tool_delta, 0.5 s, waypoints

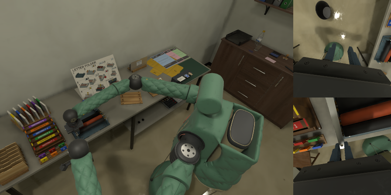R -398 1150 696, -1 100 1, 77 0 64, 15. L -225 944 368, 1 100 -1, -41 1 91, 38. Base. Camera 2052, 7 72 69, 100 -9 0

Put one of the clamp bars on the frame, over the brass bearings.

R500501500500506500486 L500500500 B500500500
